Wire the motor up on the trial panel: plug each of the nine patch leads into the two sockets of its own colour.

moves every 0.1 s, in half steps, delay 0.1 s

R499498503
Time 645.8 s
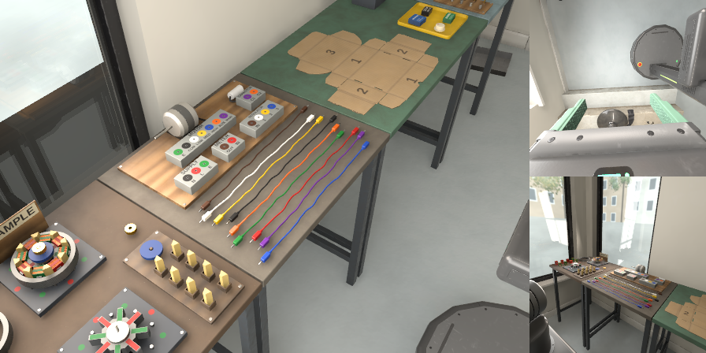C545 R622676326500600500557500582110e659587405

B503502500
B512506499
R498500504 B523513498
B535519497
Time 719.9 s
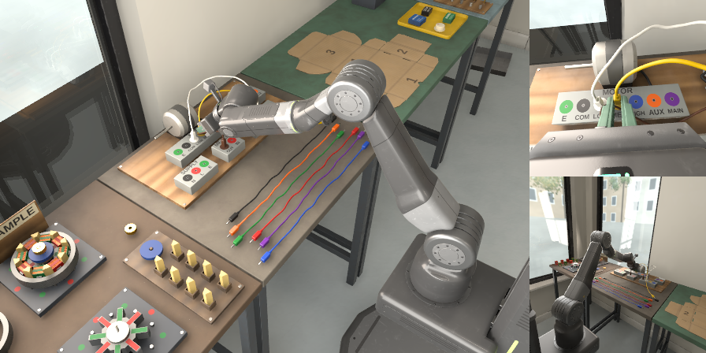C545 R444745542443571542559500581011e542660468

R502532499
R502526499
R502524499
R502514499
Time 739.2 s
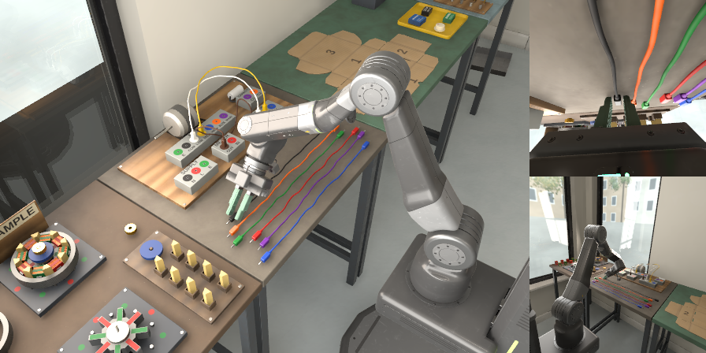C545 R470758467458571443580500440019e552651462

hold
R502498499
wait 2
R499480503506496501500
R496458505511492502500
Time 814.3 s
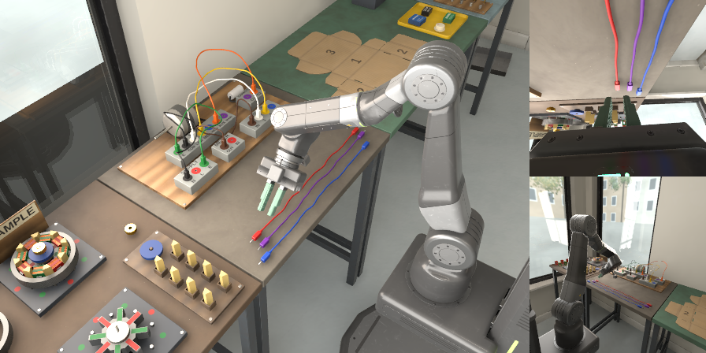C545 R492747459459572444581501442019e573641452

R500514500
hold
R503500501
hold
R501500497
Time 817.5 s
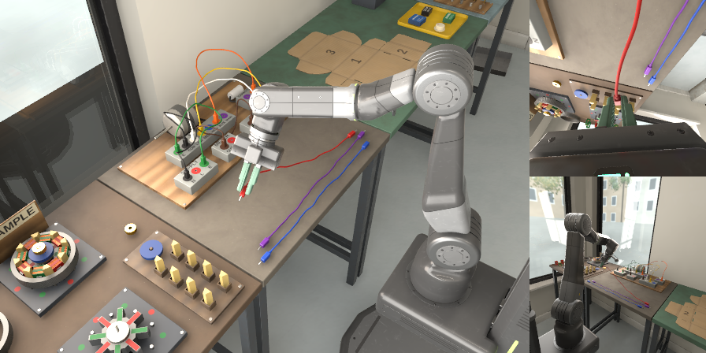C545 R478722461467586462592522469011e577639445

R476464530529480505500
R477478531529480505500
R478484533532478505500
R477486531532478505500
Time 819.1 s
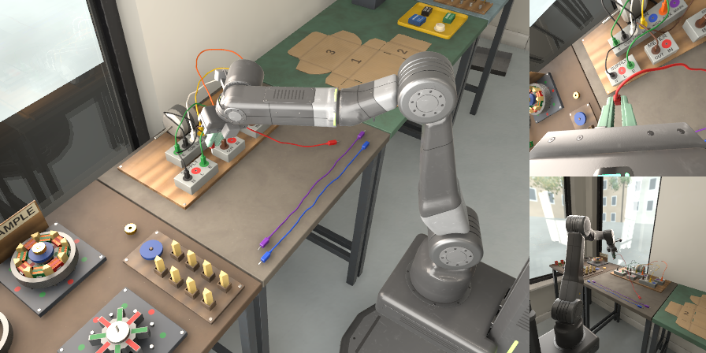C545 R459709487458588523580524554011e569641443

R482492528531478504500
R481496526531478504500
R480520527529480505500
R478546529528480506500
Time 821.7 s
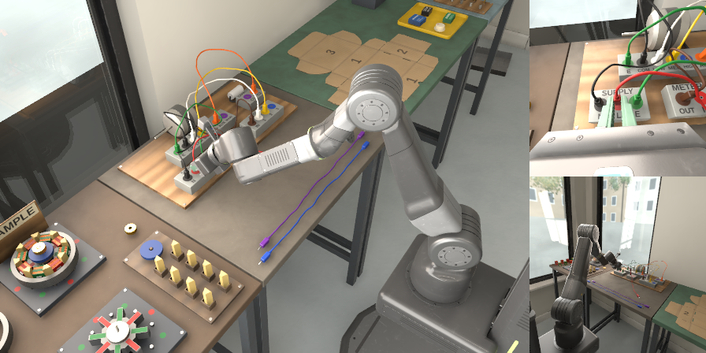C545 R444744501442570542559500581011e547652450

R502534499
R502534499
R502524499
R502514499
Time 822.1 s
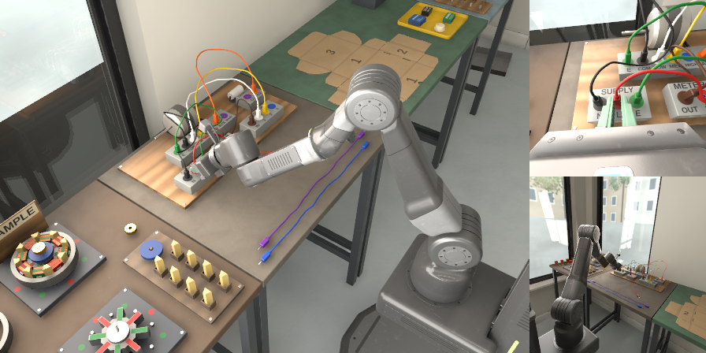C545 R444745501441569543559500581011e547652451

R502504499
R502498499
R502496499
R502494499
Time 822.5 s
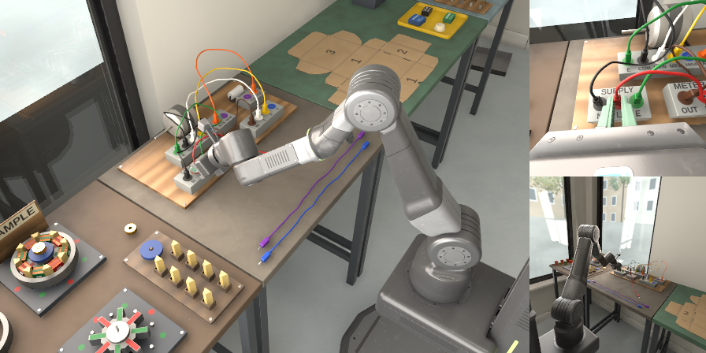C545 R444745502443571542559500581011e547652451

hold
hold
R502498499
R502502499500500500510
R502502499500500500508
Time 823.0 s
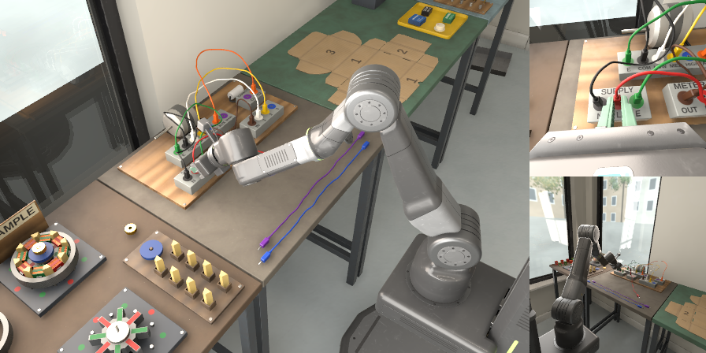C545 R444745502443571542559500581011e547652450

hold
hold
hold
hold
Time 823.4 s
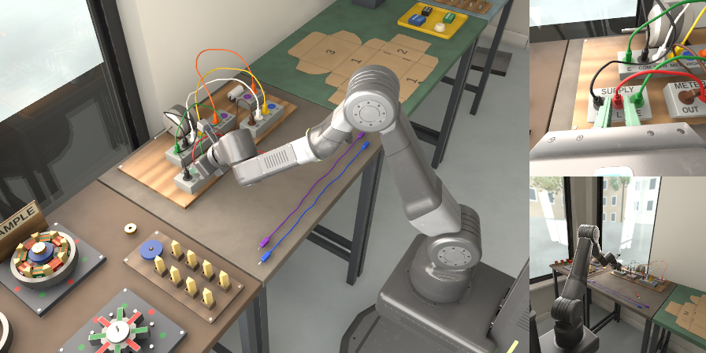C545 R443746501443571542559500581019e547652450

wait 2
R513486491
R525470484
R537448476501498497500
R541432471500498496500
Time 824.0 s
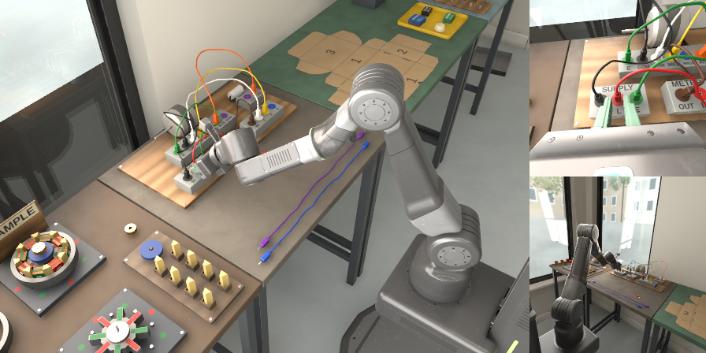C545 R447742499443571542559500581019e553648448

R543416470498496489500
R545408473496494483500
R552410481496490476500
R561422491496486472500
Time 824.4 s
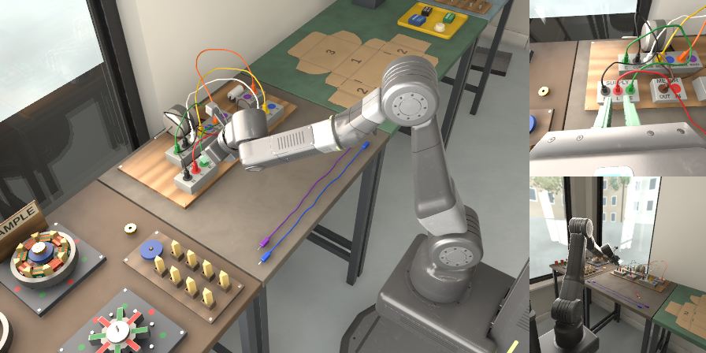C545 R456724493448576539555496583019e567641443

R567448511494486468500
R569474529493486467500
R569496541494484466500
R571504547494484466500
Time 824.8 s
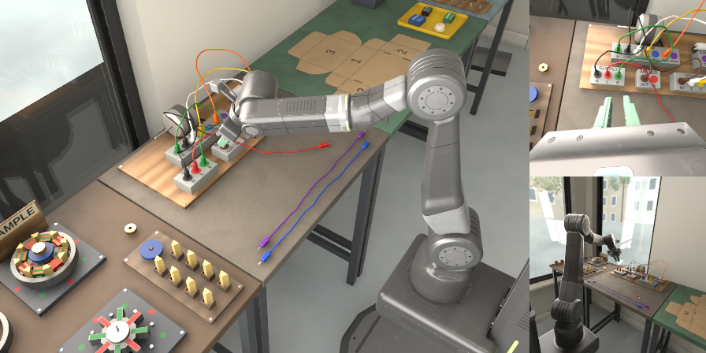C545 R470715496463588530544488589019e573640444

R571508547494484466500
R571508547494484466500
R571508547494486466500
R569508548494486466500
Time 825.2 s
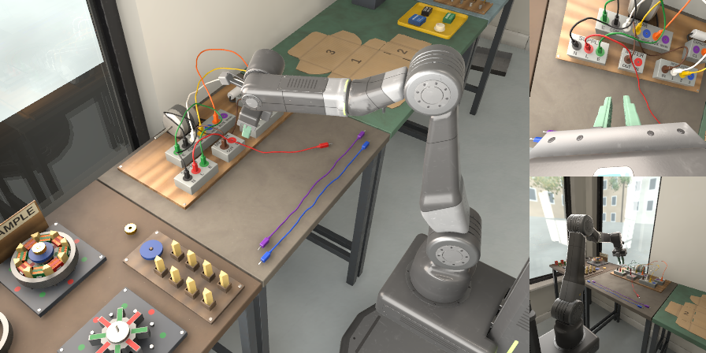C545 R485716506483596523528483594019e572640449

R571508547494484466500
R571508547494484466500
R571508547494484466500
R570508545496486464500
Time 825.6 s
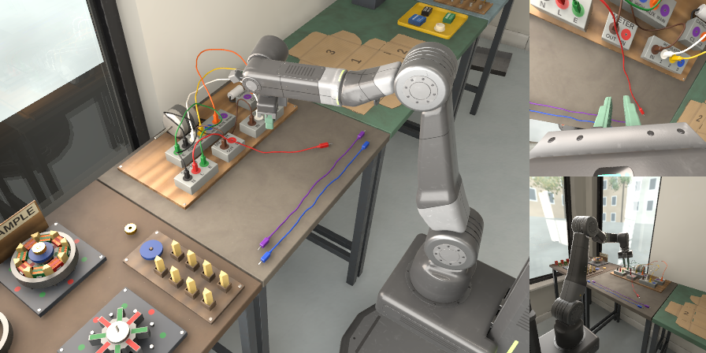C545 R500718517505598518513482598019e569642454

R570508545496486464500
R570508545494484466500
R566514543494484466500
R561522539494484466500
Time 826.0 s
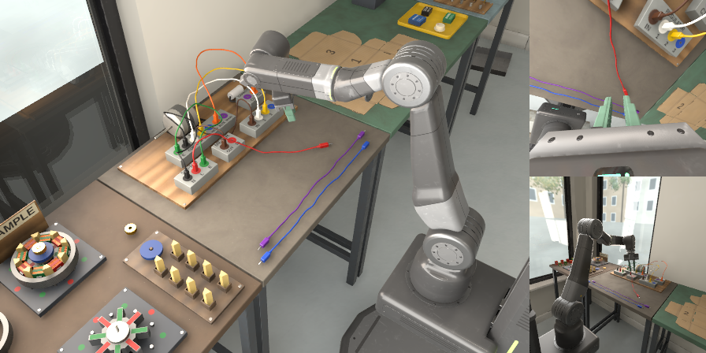C545 R514720527528595515497485599019e565645460

R551536531495484467500
R541552526495484467500
R528570518495486467500
R515580509497486469500
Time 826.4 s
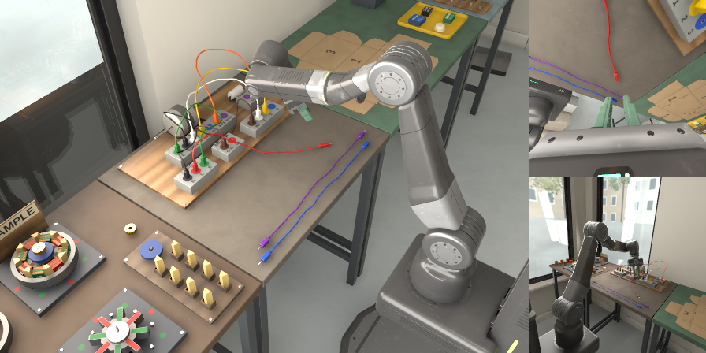C545 R524730533549586516482492598019e558650466

R508578502497486473500
R504568500498490478500
R502552499497494485500
R499534498499496491500
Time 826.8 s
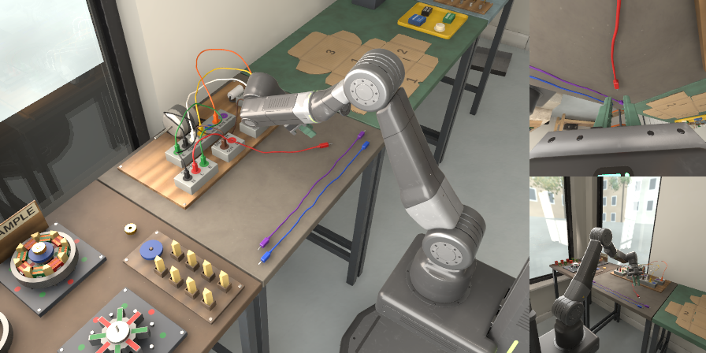C545 R526746534563575519473499596019e548657471

R501516497500496496500
hold
hold
hold
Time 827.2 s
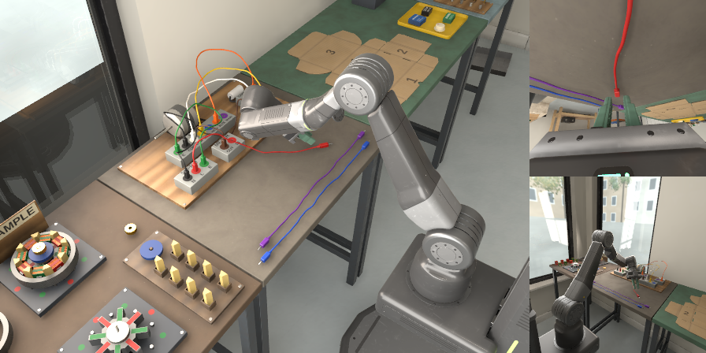C545 R525749534565573520471500596019e546658471

R519508504501502497500
R537518509502502496500
R543524511502502496500
R537524509502502496500
R529524508
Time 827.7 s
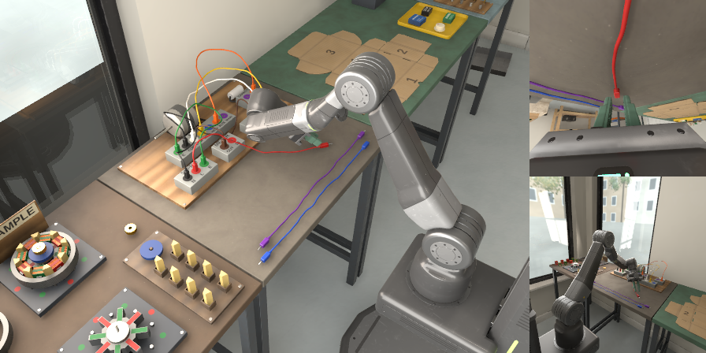C545 R532753536567571520472500596019e547659474

R519522504
R512512500
hold
hold
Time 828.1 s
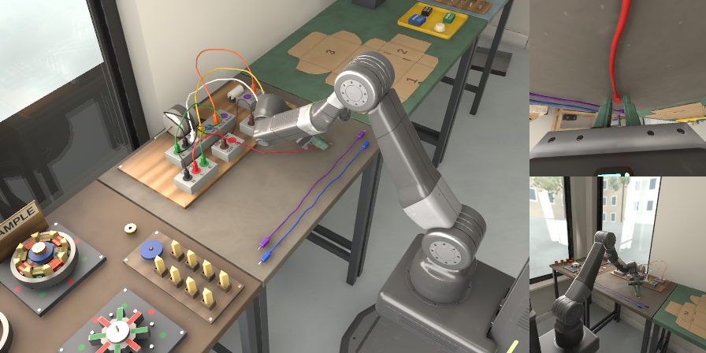C545 R536757537568571520473500596019e547659475

R500500500500500500481
hold
hold
hold
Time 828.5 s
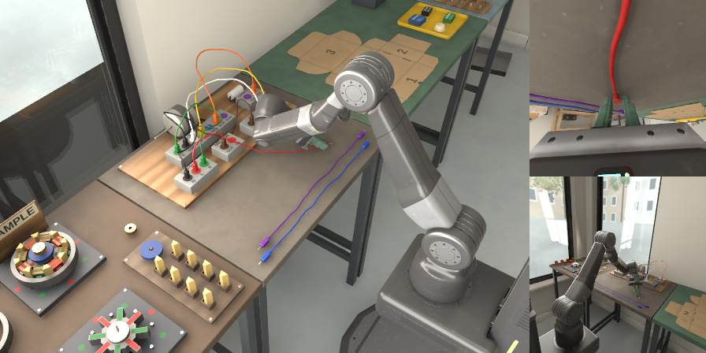C545 R536757537568571520473500596011e547659475

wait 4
R496480498500502504500
R490458499502504511500
R483434499503506515500
R478420500503510519500
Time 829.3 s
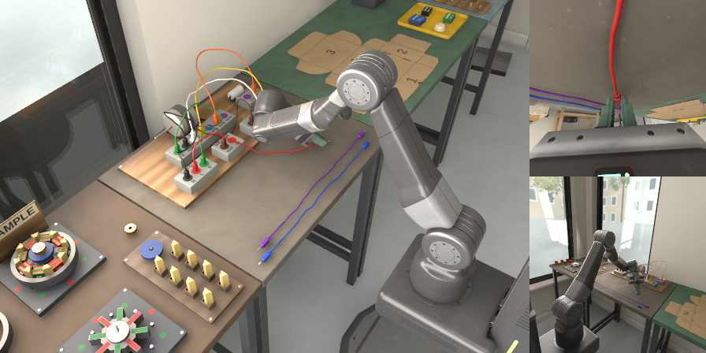C545 R534752537565574519474498597011e551656472

R473406499504510524500
R471400500504512524500
R467402497506514527500
R462410496506514532500
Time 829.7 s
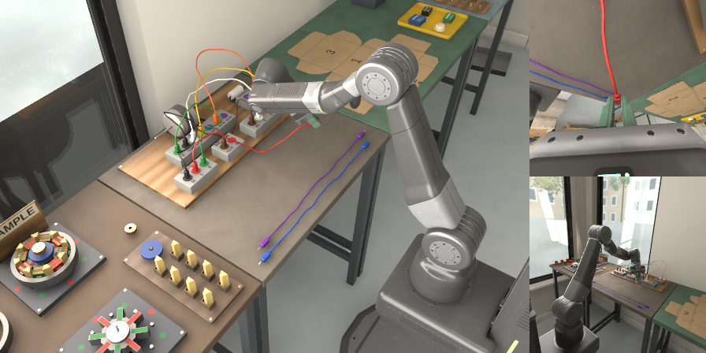C545 R528732537552584516484491598011e559649467

R455428493506514534500
R452448493506514534500
R451466491507516533500
R450476489506516534500
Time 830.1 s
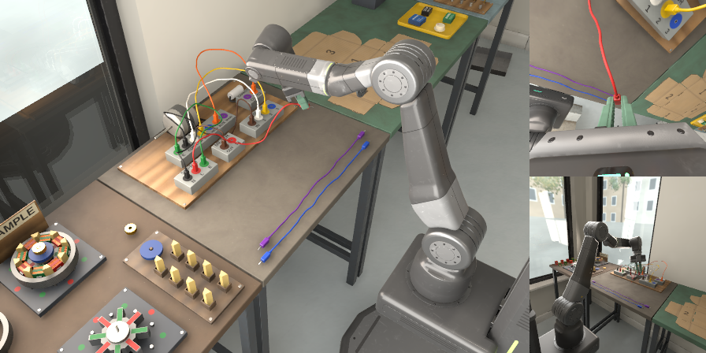C545 R518718536532593516497484599011e564646463

R449482488506516534500
R450484489506514534500
R452484488506514534500
R452484488506516534500
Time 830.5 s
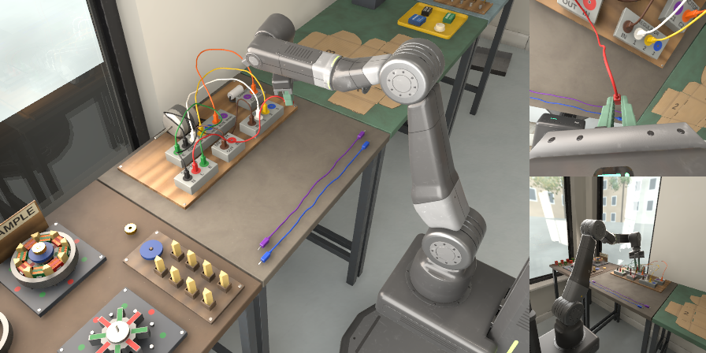C545 R507714534510598518513481597011e568644460

R451486487507516536500
R451486487507514536500
R454484487506514534500
R454486487506516534500
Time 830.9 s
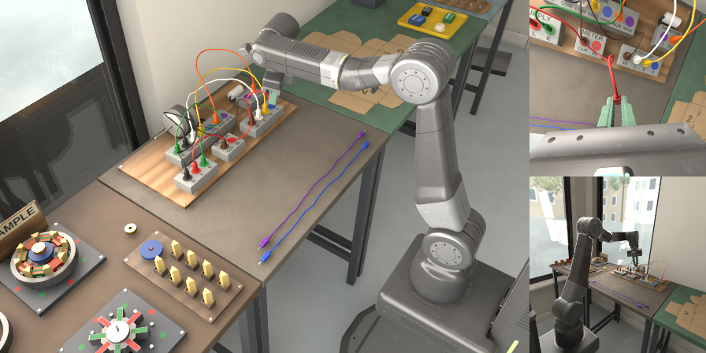C545 R496711531487597522529482594011e572642456

R454486487507516533500
R455486486507514533500
R454488487507514536500
R454494487507514536500
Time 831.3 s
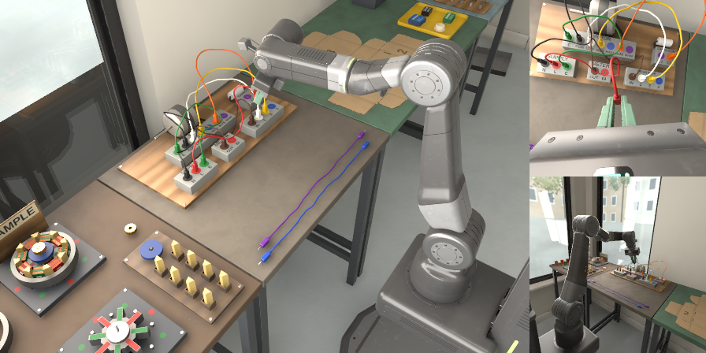C545 R486709529466589529543487589011e576640453

R453516490506514534500
R457542497506514532500
R466566503505512526500
R477580508505508518500
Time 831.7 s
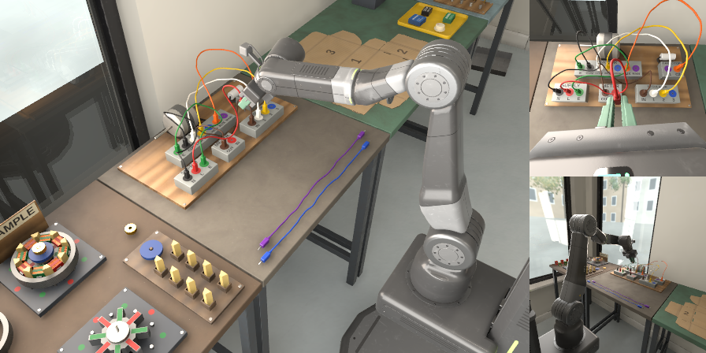C545 R476714527450578538555495583011e574640452

R483588511503506512500
R486586511502504511500
R484574515501502509500
R480560517501502509500
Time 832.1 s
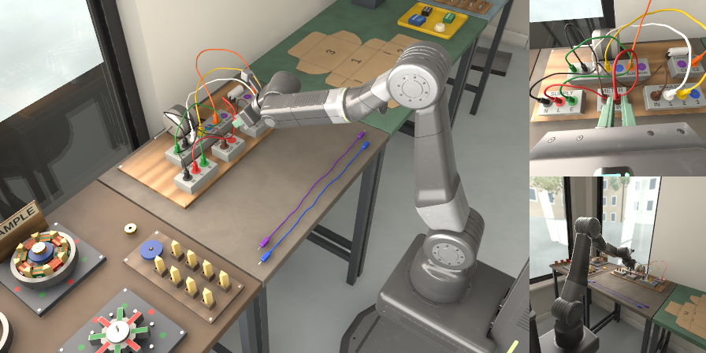C545 R472733530444572541559499581011e565644457

R479540516500502504500
R482520512
R491504508
hold
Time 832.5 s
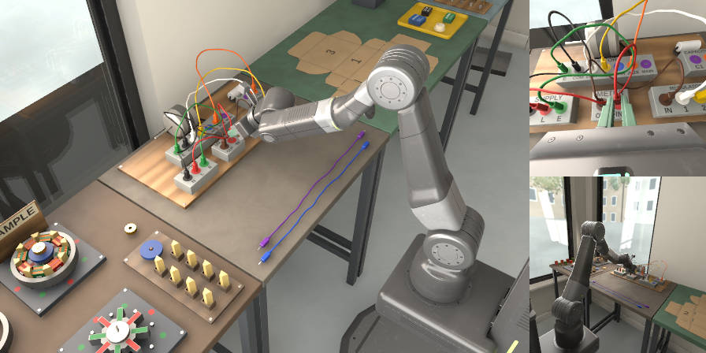C545 R467741533443571542559500580011e559647460

hold
hold
R501502497
R502506496
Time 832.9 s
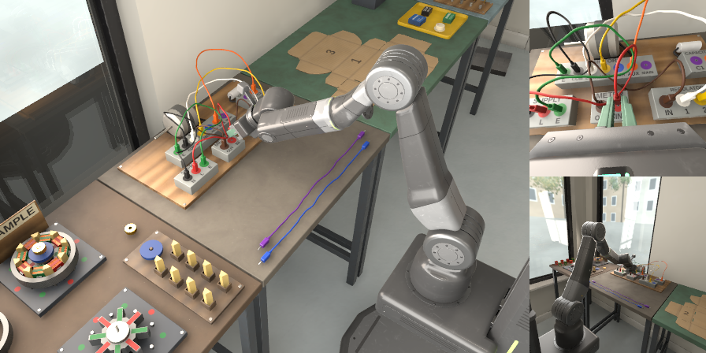C545 R467741533443571542559500580011e559647460

R502514496
R502518499
R500514500
hold
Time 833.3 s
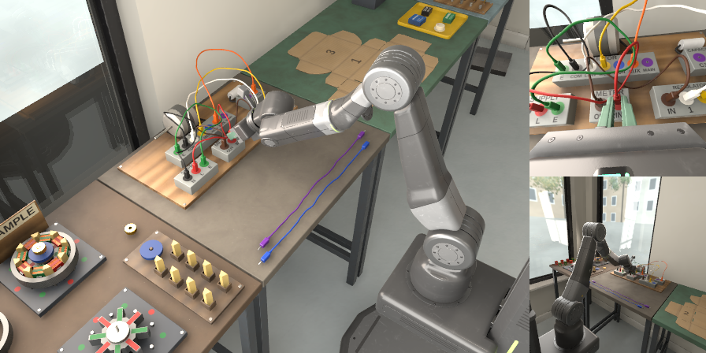C545 R467743533442570542559500581011e558648461

hold
hold
hold
R502514499
R502524499
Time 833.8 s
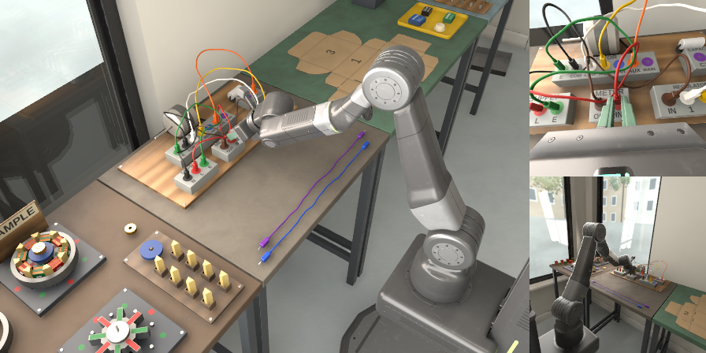C545 R467743533443570542559500581011e558648461

R502530499
R502536499
R500536500
R502526499
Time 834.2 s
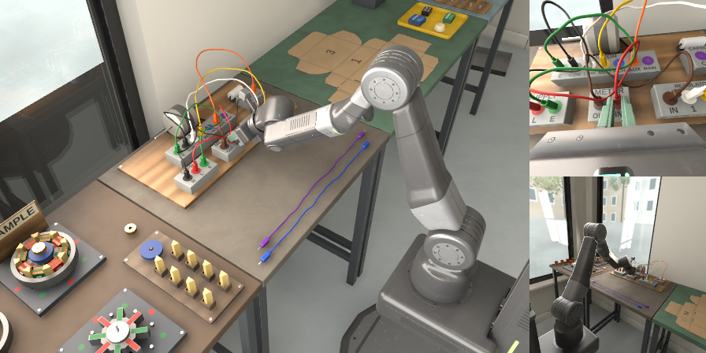C545 R467745533441569543559500581011e557649463

R502516499
R501506497
R501500497
R501498497
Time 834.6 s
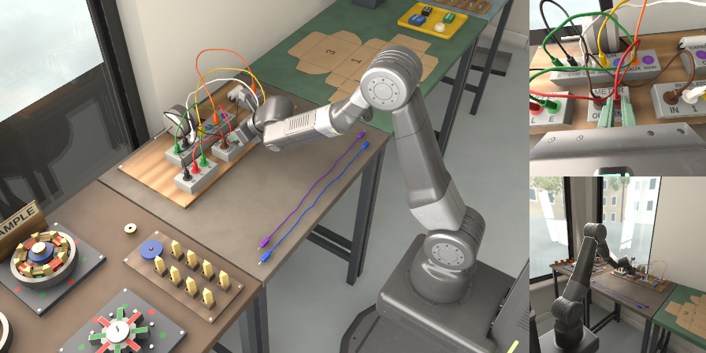C545 R467745533442570542559500580011e557649462

hold
R502496499
hold
hold
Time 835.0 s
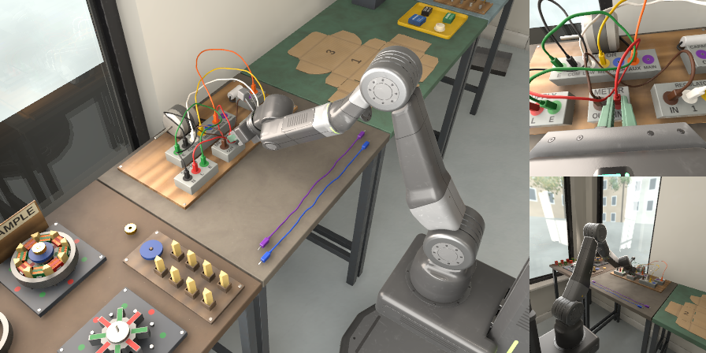C545 R467745533443571542559500580011e557649462

R501500497
R501504497502500499510
R501504497500500500508
hold
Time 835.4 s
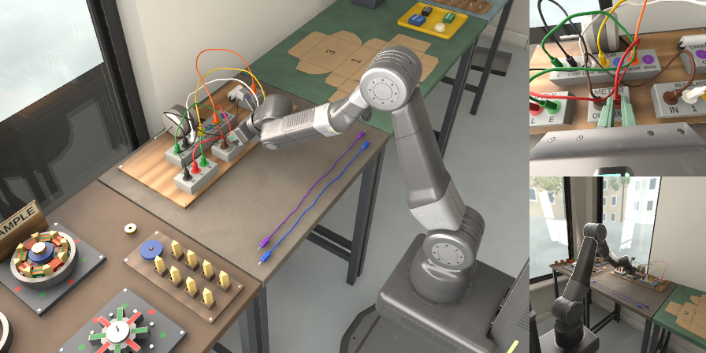C545 R467745533443570542560500580011e557649462

hold
hold
hold
hold
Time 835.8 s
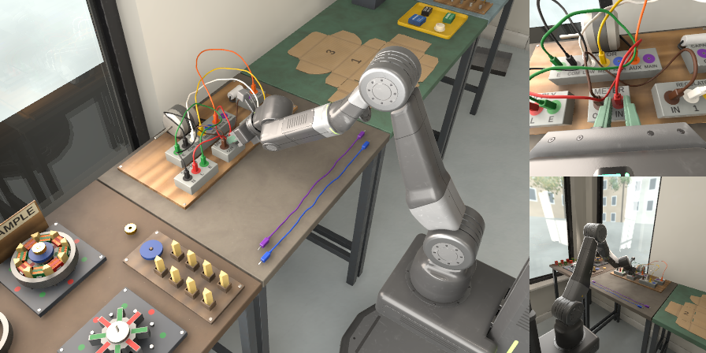C545 R467746533443571542559500580019e557649462

hold
R513484491
R527468483
R538448473497502499500
R541432471494504499500
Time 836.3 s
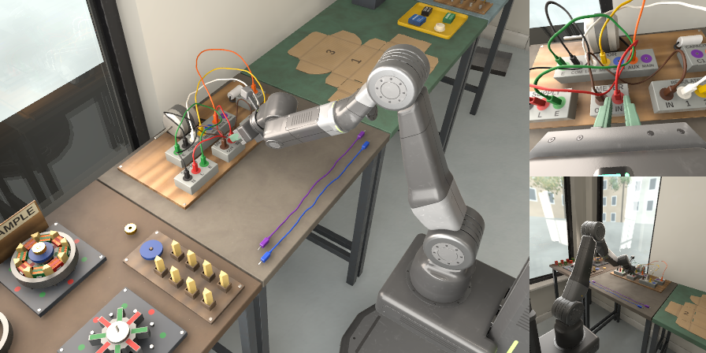C545 R472740530443571542560501580019e563645458

R541416468489508498500
R540408467483512496500
R539412461476516496500
R537424454473520496500
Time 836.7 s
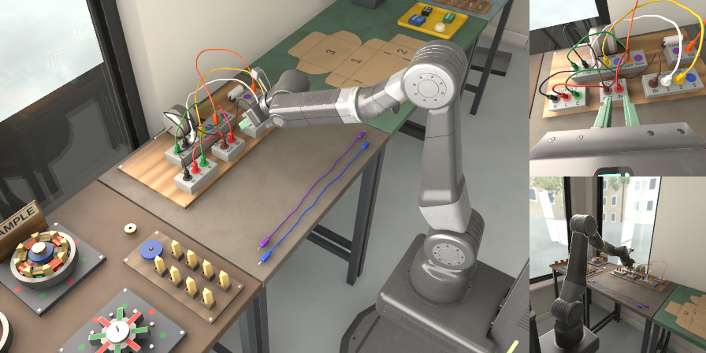C545 R480722522448577538566509574019e578639450

R530448447471522495500
R524474444468522495500
R518494443468522495500
R514504441468522495500
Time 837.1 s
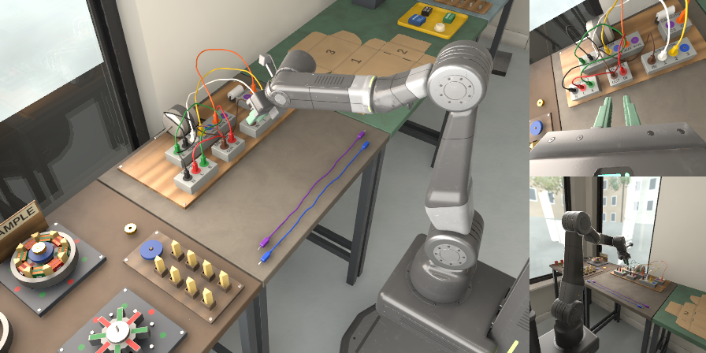C545 R485715511456586527578521559019e584637445

R513506439468522495500
R512506442468522495500
R512508442471522495500
R514508441471520495500
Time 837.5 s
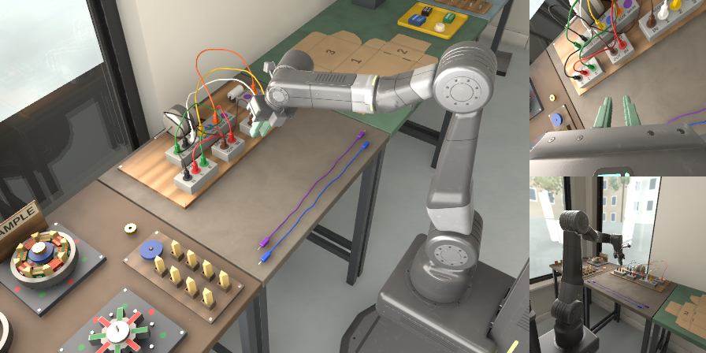C545 R488716498463592514587530539019e586637444

R514506441468520495500
R514506441468522495500
R514508441469522496500
R514506441469522496500
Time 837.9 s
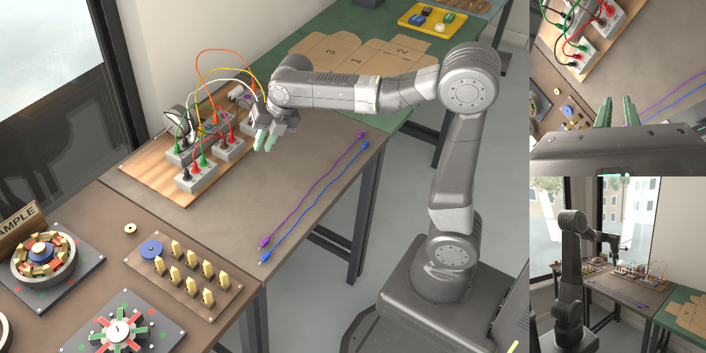C545 R491718485467594498593533518019e588636442

R514506441468522495500
R512506442468520495500
R512506442469520496500
R514506441469522496500
